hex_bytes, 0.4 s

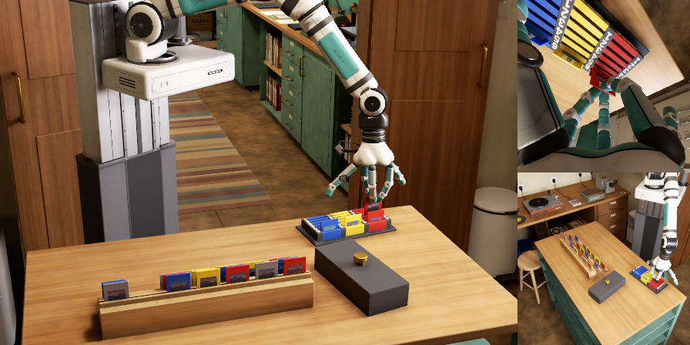R 304 765 1714, 5 99 -13, 100 -4 8, 148, tips 0 -119 127, 7 -2 145, 69 95 129, -6 9 147, -10 -3 146. Base. Camera 858, 0 38 93, 100 0 0

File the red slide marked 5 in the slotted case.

7FF7F881C80080080014F800800800800800800800800800800800800800800800800800800
